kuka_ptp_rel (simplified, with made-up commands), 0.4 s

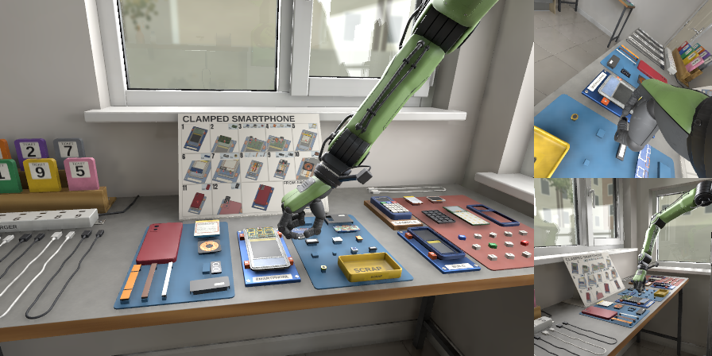R joints -55 62 89 3 62, 205 -481 34, -2 2 -100, 100 1 -2, 3, tips 18 33 106, 18 59 108, 6 43 64, -10 41 57. Torso joints 808. Base. Camera 383 94 375, -16 -93 -32, -99 17 2

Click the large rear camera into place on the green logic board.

PTP_REL {A1 1.38, A2 9.67, A3 -3.00, A4 1.77, A5 9.37}
GRIP(0.5)
SET_middle({middle_x 0.0, middle_y 1.0, middle_z -0.6})
SET_ring({ring_x 0.0, ring_y 1.2, ring_z -1.4})
